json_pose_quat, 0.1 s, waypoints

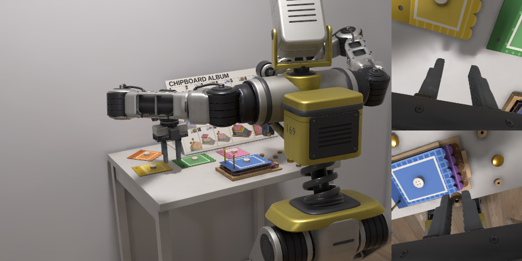R 370 -57 130, 0 0 -100, 7 -100 0, 16. L 461 262 57, 0 0 -100, 13 -99 0, 36. Base. Camera -1177 674 653, 92 -28 -29, -31 -95 -5
{"right": {"position": [0.370, -0.057, 0.130], "rotation": [0.002, 0.999, 0.036, -0.001], "gripper": 0.016}, "left": {"position": [0.461, 0.262, 0.057], "rotation": [0.001, 0.998, 0.067, 0.000], "gripper": 0.036}, "base": [0.000, 0.000, 0.000]}

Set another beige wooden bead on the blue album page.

{"right": {"position": [0.351, 0.012, 0.130], "rotation": [0.000, 0.999, 0.052, 0.000], "gripper": 0.009}, "left": {"position": [0.460, 0.262, 0.058], "rotation": [-0.001, 0.998, 0.062, 0.001], "gripper": 0.037}}
